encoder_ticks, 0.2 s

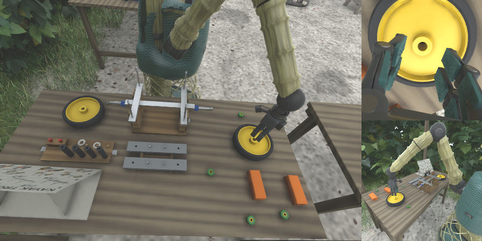R joints 154 12 -29 106 4 -46 -3, 629 -552 113, 0 0 -100, 51 86 0, 52. Torso joints 444. Base. Camera 376 -1086 768, -14 56 -82, 93 35 8
3798,2181,1715,3250,2095,1523,2009,52,444,0,0,2048

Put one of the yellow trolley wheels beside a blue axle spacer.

3790,2187,1718,3256,2096,1540,2008,52,444,0,0,2048
